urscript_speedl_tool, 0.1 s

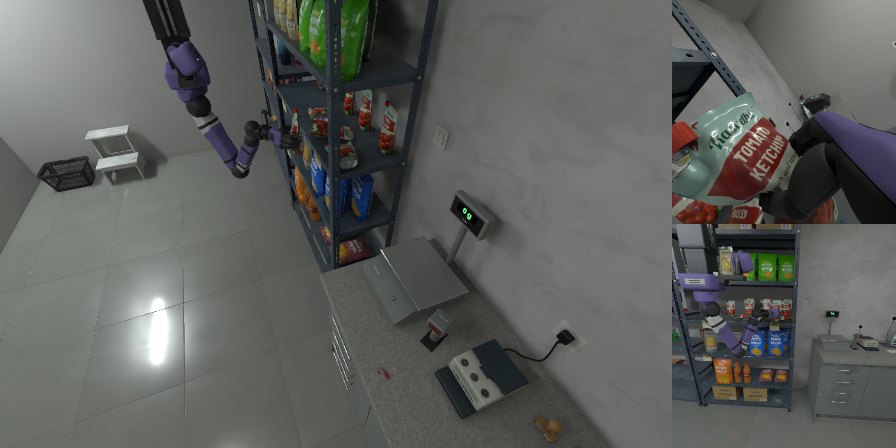R -179 665 1221, 97 18 18, 20 -15 -97, 41, tips 16 11 123, 20 68 123, 4 65 124, -13 68 120, -28 61 108. Base. Camera 1101, 0 71 70, 100 0 0

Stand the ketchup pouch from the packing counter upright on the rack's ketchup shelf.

speedl(in_tool([0.000, 0.000, 0.000, 0.00, 0.00, 0.00]), a=5)
rq_move(185)
set_thumb([0.000, 0.000, 0.000])
set_index([0.000, 0.000, 0.000])
set_middle([0.000, 0.000, 0.000])
set_ring([0.000, 0.000, 0.000])
set_little([0.000, 0.000, 0.000])
set_base([-0.335, 0.002, 0.01])
